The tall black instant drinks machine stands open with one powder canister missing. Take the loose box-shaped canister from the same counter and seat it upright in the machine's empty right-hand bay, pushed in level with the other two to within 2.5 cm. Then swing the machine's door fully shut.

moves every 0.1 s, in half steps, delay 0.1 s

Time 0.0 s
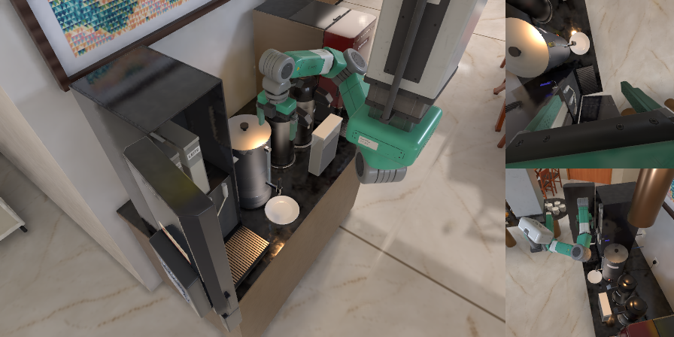C549 R511683447500600500578500438110e573660496

hold
B505500500
B517500500
B533500500
B546500500
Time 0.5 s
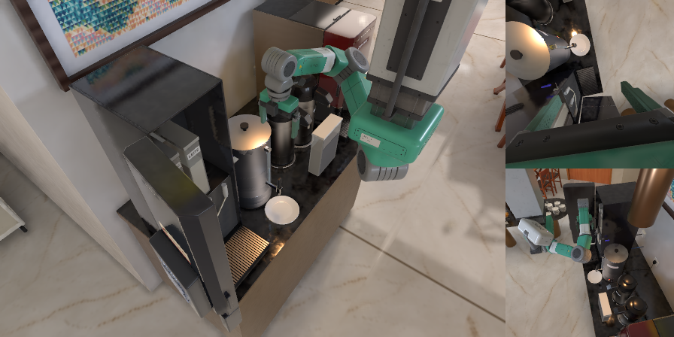C549 R516683452500600500578500438110e577660501

B552500500
B549501500
B540501500
B526500501
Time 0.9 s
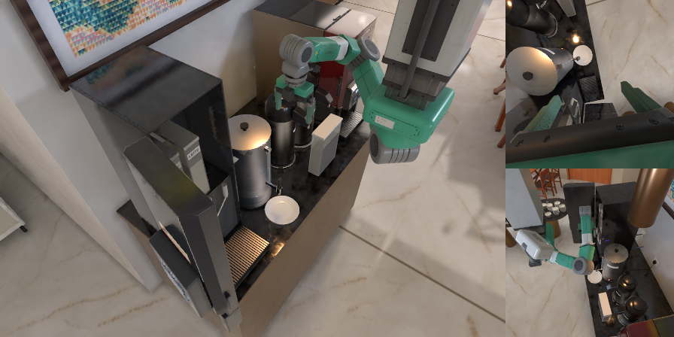C549 R529683469500600500578500438110e590660518

hold
hold
R498500499497502501500 B500500500
R488498504485508512500e537500504
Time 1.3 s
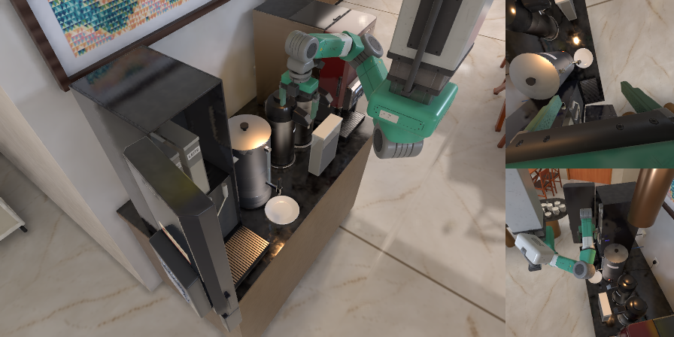C549 R530683471500600500578500438110e592661520

R478496509470516526500e574504507
R473494518458522534500e593528511
R472494526453524539500
R472492533453526539500
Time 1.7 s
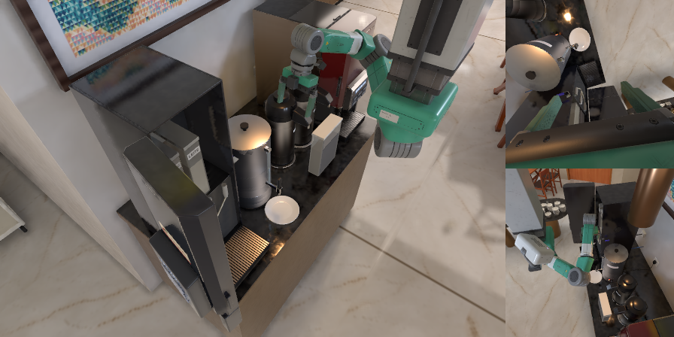C549 R525682474478594476569498428110e608667522

R470492536453528539500
R470492538451528538500
R470494543450528540500
R470492543451528538500
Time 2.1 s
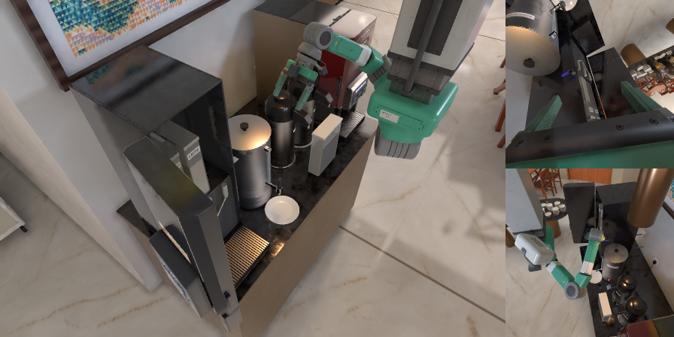C549 R519681482448572454556488418110e619689523

R472492543450528535500
R470490543450526535500e517624470
R472490543449524537500
R472488543447522537500
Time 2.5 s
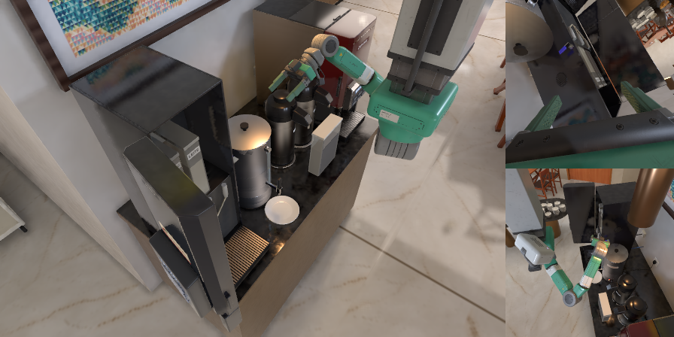C549 R513679491424537446546471416110e623714517

R475486547448522535500
R475486547448522535500
R477488547446520534500
R482490547446520534500
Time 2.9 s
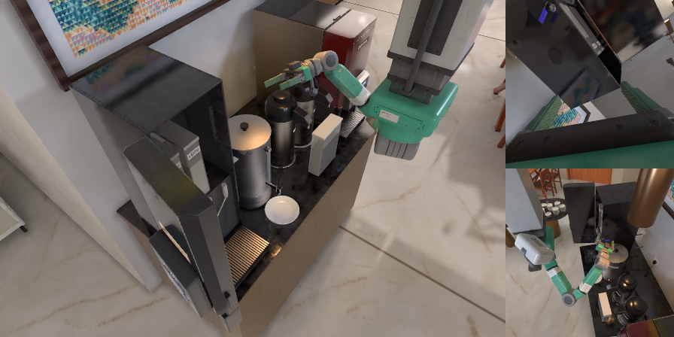C549 R508676500412497452543451424110e621735506

R485492550444520534500
R486498552444520534500
R487502555442518533500
R492506554443518531500
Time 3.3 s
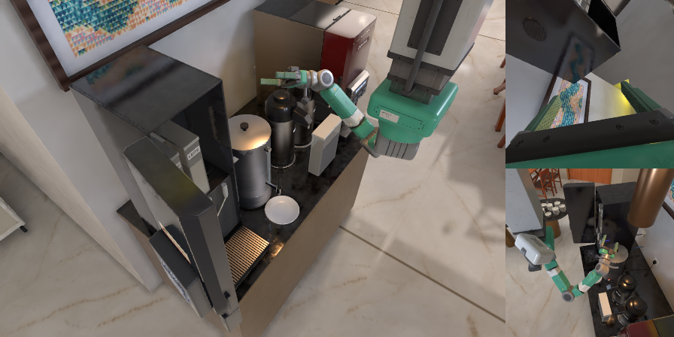C549 R505675511412461472548434442110e614753492

R496510556443520531500
R502516556443522531500
R504522554443522529500
R511524555444522527500
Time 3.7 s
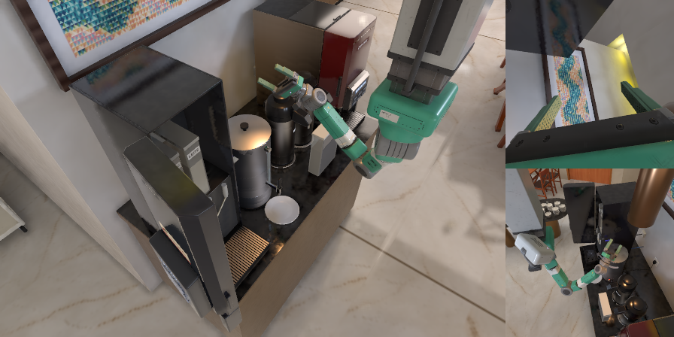C549 R505678522422438505556426463110e607765475

R516526552444524527500
R525528549444526527500
R530530547444526527500
R536536544444526527500
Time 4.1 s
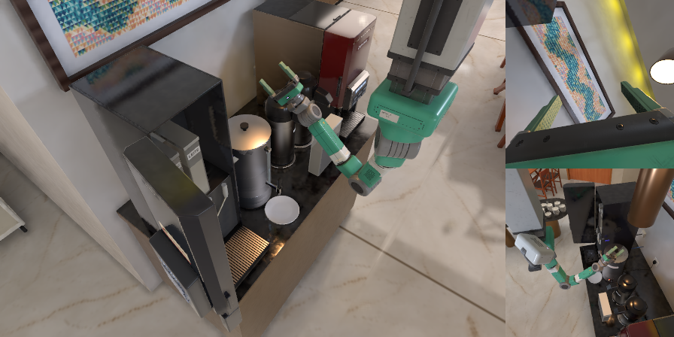C549 R510684533438434543566427482110e600771459

R539546539444526527500e463514424
R546558531443526525500e480510436
R553564525442526527500
R555574517442526527500
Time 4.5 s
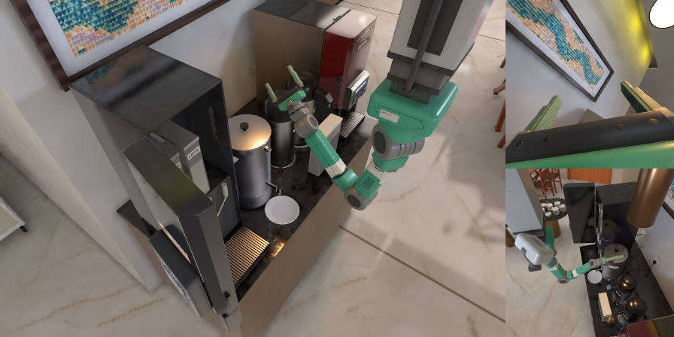C549 R519696540460450577576436498110e596773446

R555584506444526527500
R557594494444526527500
R558604486445528530500
R557608477450528529500
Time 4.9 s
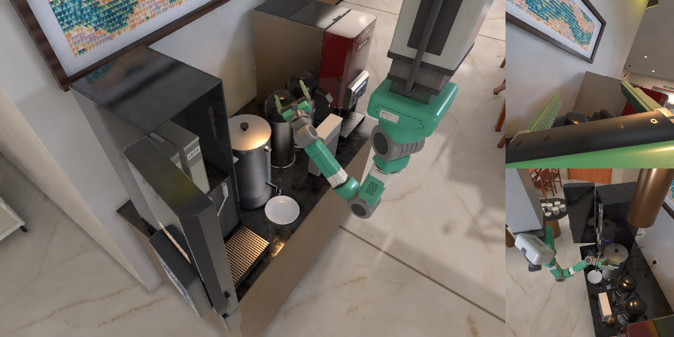C549 R531715539482479596588452506110e598774437

R555610470452530528500
R553610463456530529500
R552610461460532529500
R550610460465532528500
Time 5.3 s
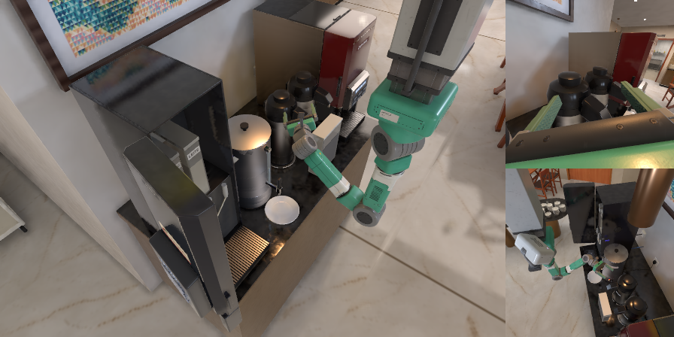C549 R541738532504509600596472499110e600774427

R547612463467534527500
R541614468472534526500
R539616473475534523500
R536616483478532522500
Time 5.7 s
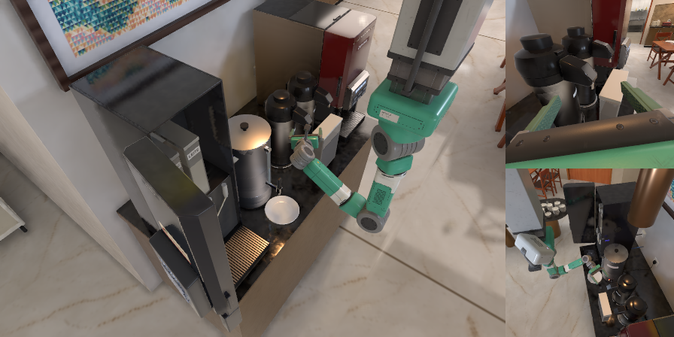C549 R550762525523531592597488480110e602773421

R532620492480532521500
R531620502483528518500
R532616511486524516500
R530600517488520515500
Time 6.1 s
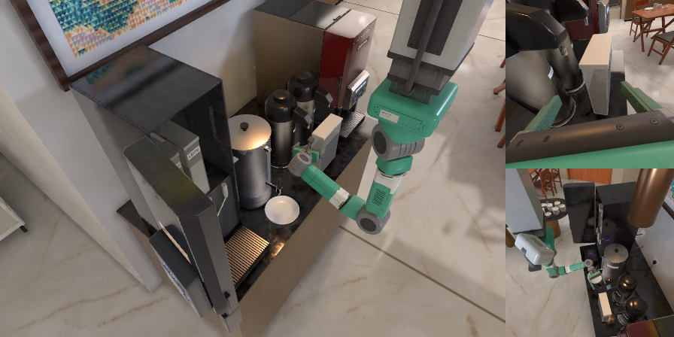C549 R557787525535545582592497462110e601773421

R526582517490516511500
R515548512494508506500
R506518502497502503500
R500502500
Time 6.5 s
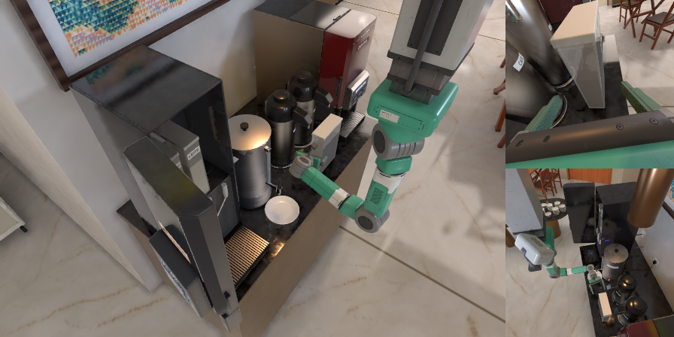C549 R560798528539550577589500455110e600773422

hold
hold
R508518520503508499500
R515540541505518498500
R523552561508522496500
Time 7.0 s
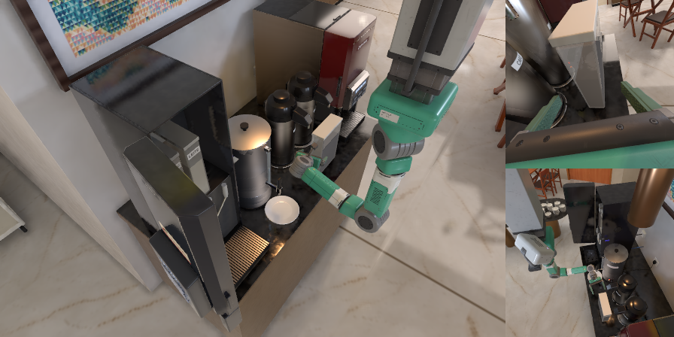C549 R562800530542549576588500452110e599774427

R528554565506524496500
R532542560506518496500
R532524549503512497500
R528514535500506500500
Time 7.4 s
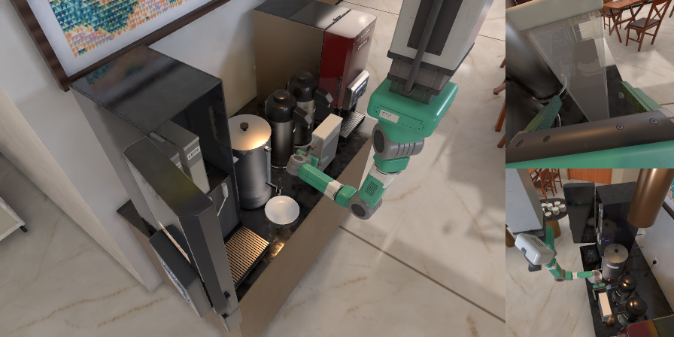C549 R567810543554544572580500440110e597774441

R524506529500504500460
R515504518500502500460
R506502508500500500460
R501502503500500500460
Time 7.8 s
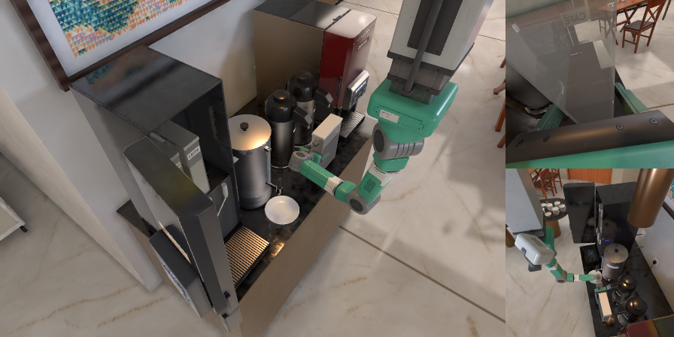C549 R571811548556544570578500438066e597773443

R502500501500500500490
R502500501500500500490
R502500501500500500490
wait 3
R505480498503500499500
R508460488503498497500
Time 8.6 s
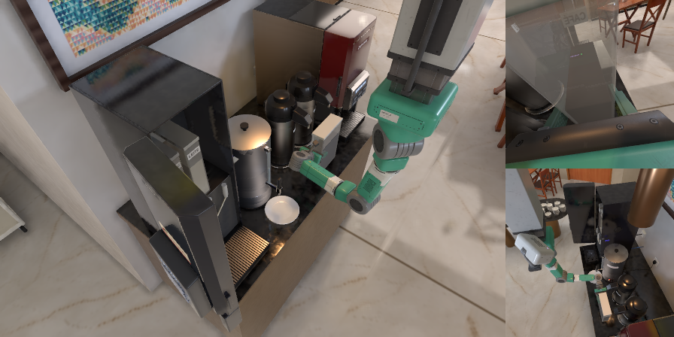C549 R572811548556544571578500438066e597773443

R509442463506496496500
R503436436508492494500
R500436407506488496500
R497438399505484498500
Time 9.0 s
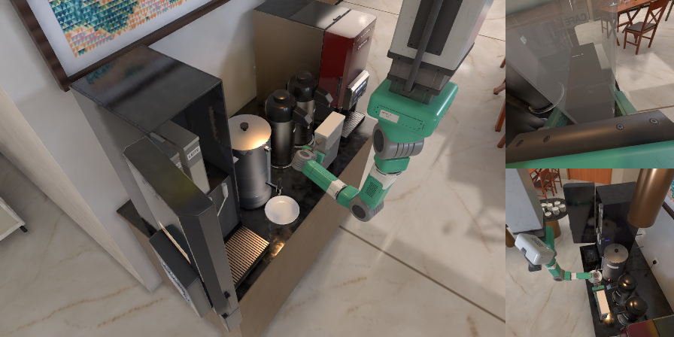C549 R573801538553543573581500442066e599774426

R496440397505484498500e529480385
R494444396505486498500
R490442399505488498500
R485442397505488498500
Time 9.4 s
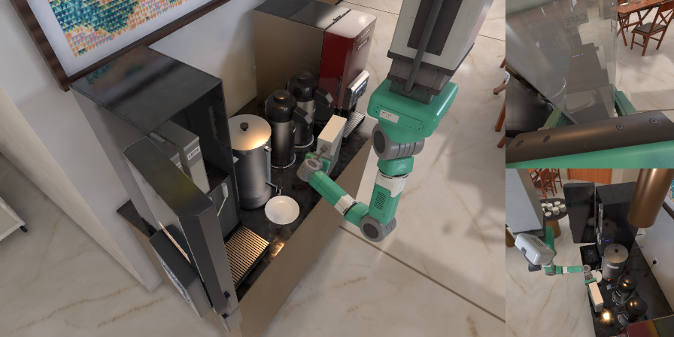C549 R572790516544543579587500451066e605768404

R477440401505490498500
R470438403505490498500
R463436407505490498500
R457434411504490499500
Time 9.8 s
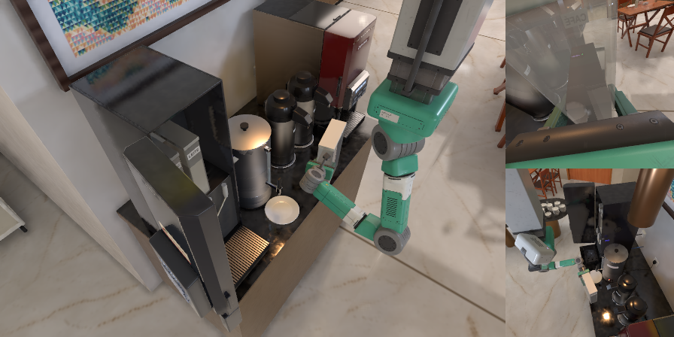C549 R567778496538543582590500457066e611762392

R449432415504488499500e519490488
R444430417504484499500
R439430420505480498500
R436430423504476499500
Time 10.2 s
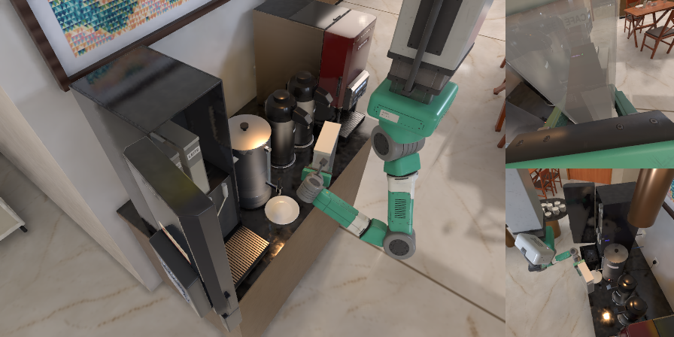C549 R558765478531543585594500466066e614761389

R431428423504472499500
R431428425504472499500
R427428424506470500500
R426424426506468500500
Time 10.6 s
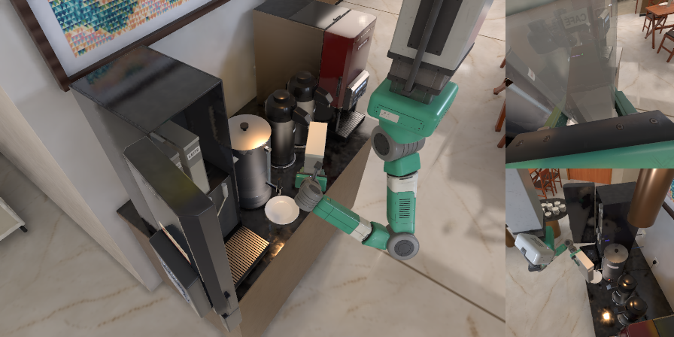C549 R545751462515544589599500483066e611761388

R429422429506466500500
R430418433506464500500
R433416437506462502500
R434414439506460502500
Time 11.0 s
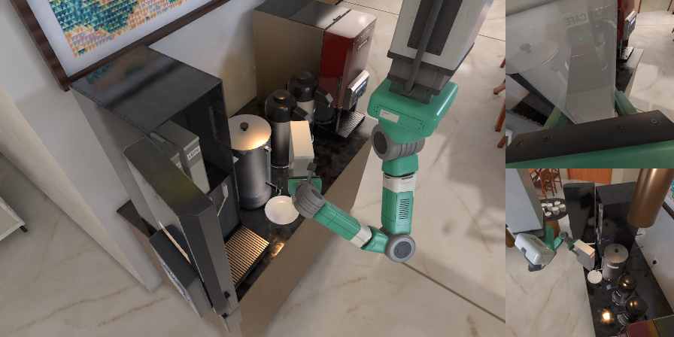C549 R531736448493544590600500508066e606757383

R442414446506458502500
R447416452506458502500
R456428462506466502500
R464440469508474503500
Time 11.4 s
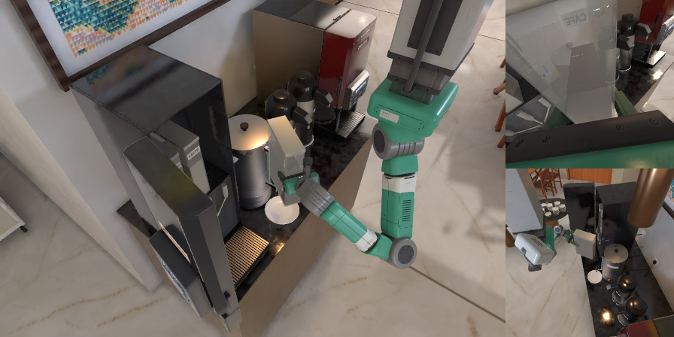C549 R520720438468544584593500536066e603750374

R477462479507484505500
R491482490505494504500
hold
hold
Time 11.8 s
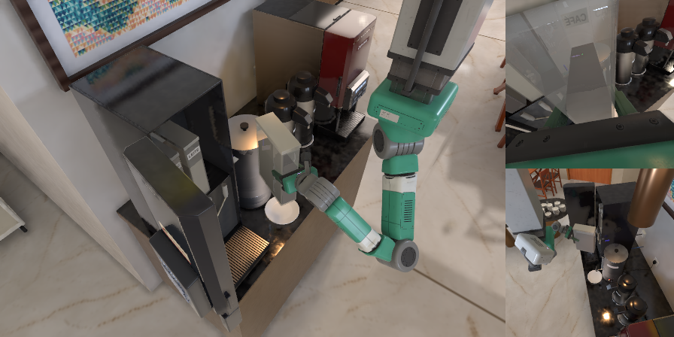C549 R517714434460543581590500544066e602747371

hold
R481494487507488505500
R462492474507476505500
R447490465508468503500
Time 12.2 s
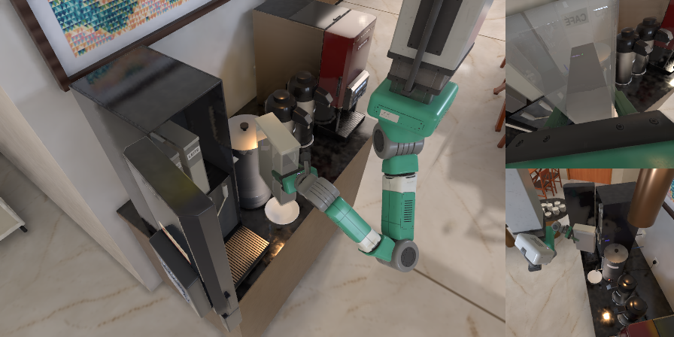C549 R514714433455542579587501549066e602748372

R442488461506466502500
R437488463505464504500
R432488470505466504500
R422490498505472504500
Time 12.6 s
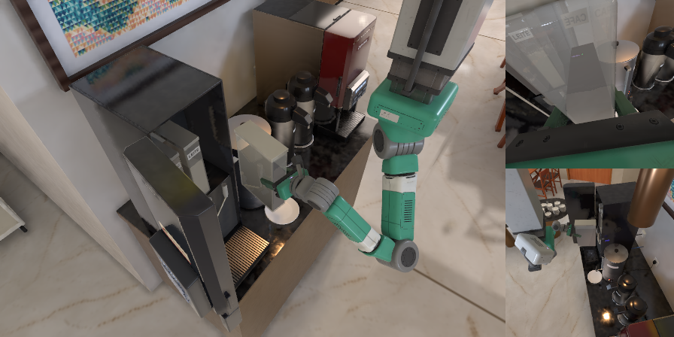C549 R502713425437542565572500570066e600747371

R415492526505478504500
R415494549
R423494556502498505500
R427494559
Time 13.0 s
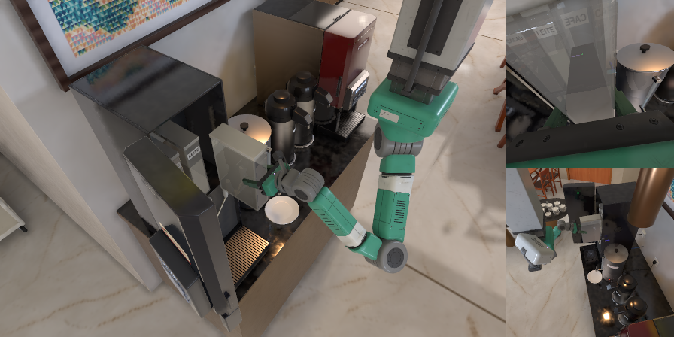C549 R485713431429542556562499579066e586743369

R427494559
R427496559
R430496556
R439500547
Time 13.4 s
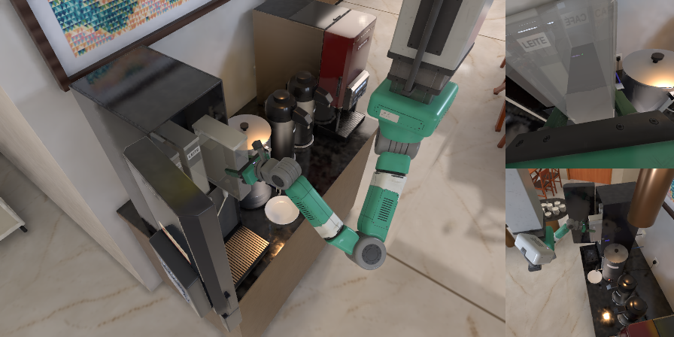C549 R470714443429542556562499579066e570738372

R454504535503500503500
R469508523501500503500
R483506513
R492502504501500503500
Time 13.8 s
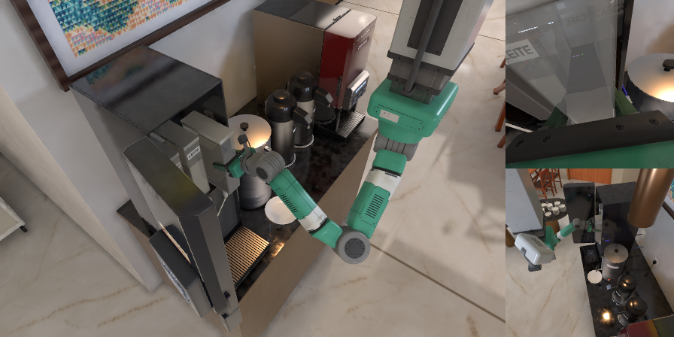C549 R462716450429543556562499578066e563737374

R496506501498500499510
R497506501
hold
hold
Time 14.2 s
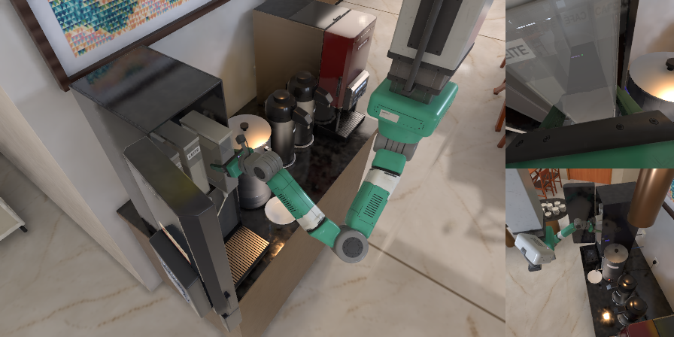C549 R461717450429543556562500578076e563737375

hold
hold
R526500479
R550500460e550520485
R562506449499500497500e562524486
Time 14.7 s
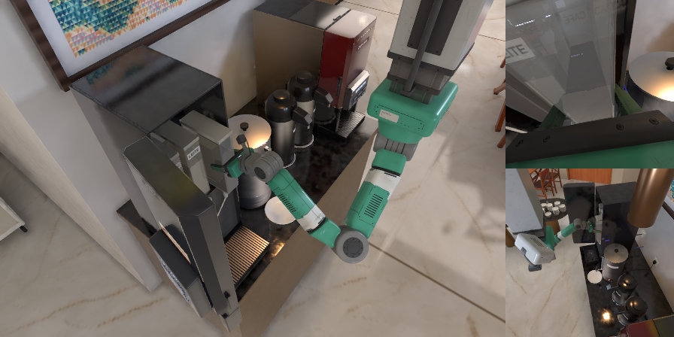C549 R465717447429543556562500579076e568739373

R555510458
R538524471
R520534484500500500460
R506542496500500500460
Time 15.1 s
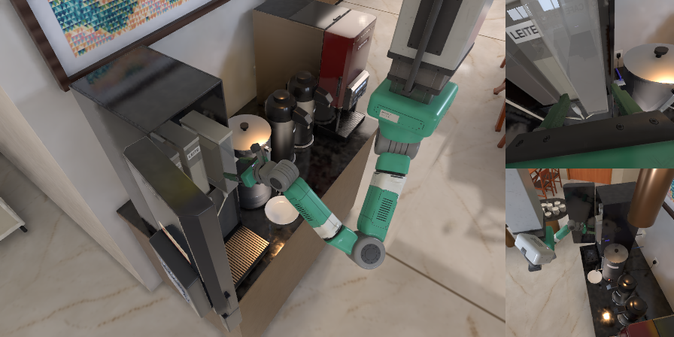C549 R474720440429544556562500578075e579744373

R497544501500500500465
R491536507
R485522514
R474510519
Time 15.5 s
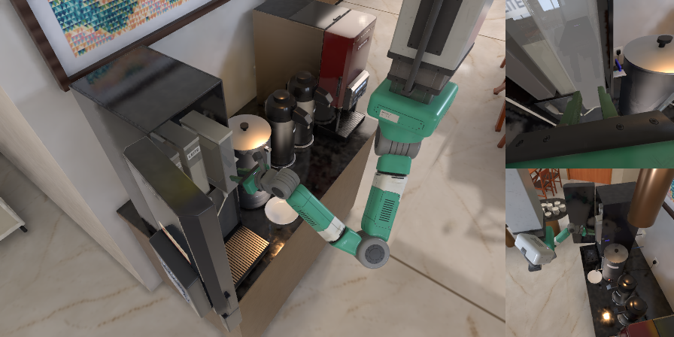C549 R473728441429543556562500578030e581748376

R468504525
R465500528
R458500534
R455500537
